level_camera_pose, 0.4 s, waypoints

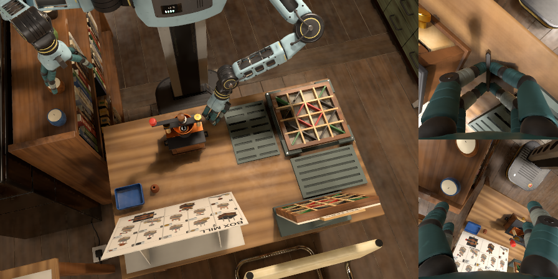R -448 879 558, 0 100 0, 73 0 68, 112, tips 19 -66 131, 19 66 131, -19 66 131, -19 -66 131. L -13 1220 558, -26 92 -29, 61 39 68, 0, tips 19 8 130, 19 -8 131, -19 -8 130, -19 8 130. Base. Camera 1232, -2 93 36, 100 2 0
R388720389500600500573500568112t500500500i500500500m500500500r500500500 L497805390474592471561539568000t500500500i500500500m500500500r500500500 B500500500

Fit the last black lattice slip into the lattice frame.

L497793390t500474482i500541465m500541465r500460466
